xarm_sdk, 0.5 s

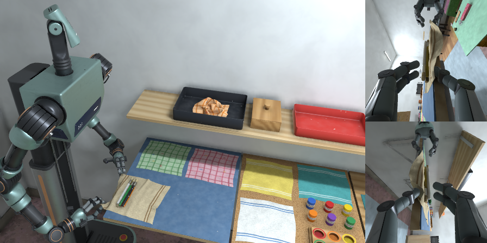R 168 -95 793, 50 87 -2, 3 0 100, 26, tips 0 -21 145, 12 21 146, -12 22 146. L 185 116 795, 50 -86 -2, -4 0 -100, 25, tips 0 21 145, 12 -21 146, -12 -22 146. Base. Camera 759 -1010 1975, -19 80 -56, 97 24 2
right.set_servo_cartesian([168.2, -94.9, 792.9, 91.0, -1.7, 150.1])
right.set_gripper_position(175)
right.move_thumb(0.0, -21.2, 144.7)
right.move_index(11.5, 21.5, 146.1)
right.move_middle(-11.5, 22.3, 145.9)
left.set_servo_cartesian([185.3, 116.1, 794.7, -91.0, -1.8, -149.7])
left.set_gripper_position(171)
left.move_thumb(0.0, 21.1, 144.8)
left.move_index(11.5, -20.9, 146.0)
left.move_middle(-11.5, -21.9, 146.0)
base.move(0.0, 0.0, 0.0)

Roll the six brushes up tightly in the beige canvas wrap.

right.set_servo_cartesian([168.7, -95.2, 789.1, 91.0, -1.7, 150.1])
right.set_gripper_position(128)
right.move_thumb(0.0, -17.5, 145.6)
right.move_index(11.5, 17.4, 146.3)
right.move_middle(-11.5, 18.4, 146.2)
left.set_servo_cartesian([185.9, 115.9, 793.2, -91.0, -1.8, -149.7])
left.set_gripper_position(155)
left.move_thumb(0.0, 18.3, 143.9)
left.move_index(11.5, -18.6, 145.7)
left.move_middle(-11.5, -19.2, 145.8)
